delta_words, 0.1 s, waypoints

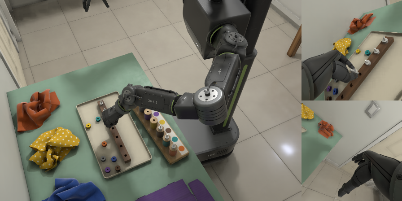R -247 817 1170, 0 100 0, -96 0 -29, 81, tips 13 -10 103, 18 89 104, 3 90 105, -11 90 102, -24 88 86. L -156 1003 655, 0 100 0, 98 0 20, 3, tips 12 -28 105, 13 -51 105, 6 -37 57, -8 -34 51, -17 -33 46. Base. Camera 1065, 0 79 61, 100 0 0

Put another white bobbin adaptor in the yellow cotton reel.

R right 1 tipaway 0 L right 34 up 29 away 2 cw 7 close 3t502483494i502515495m500500497r500500498l500500498 B500500500
